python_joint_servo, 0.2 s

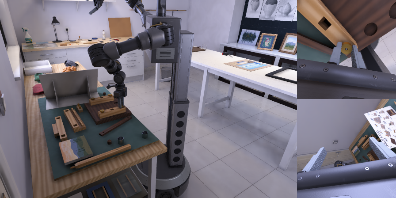R joints 148 61 -113 107 -44 25 -1, 550 -283 721, 60 62 -50, -1 -63 -78, 110. L joints 78 13 -126 117 -59 -27 -19, 337 133 95, 0 -1 -100, -49 -87 1, 25. Torso joints 921. Base. Camera 296 1377 736, -11 -89 -43, -99 12 1
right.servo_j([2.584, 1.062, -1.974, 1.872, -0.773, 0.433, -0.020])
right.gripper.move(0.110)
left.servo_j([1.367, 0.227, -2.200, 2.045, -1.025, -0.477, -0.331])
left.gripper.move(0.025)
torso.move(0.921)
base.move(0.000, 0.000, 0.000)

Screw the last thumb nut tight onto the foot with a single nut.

right.servo_j([2.585, 1.062, -1.973, 1.873, -0.773, 0.432, -0.019])
left.servo_j([1.387, 0.205, -2.238, 2.052, -0.997, -0.480, -0.860])
left.gripper.move(0.000)
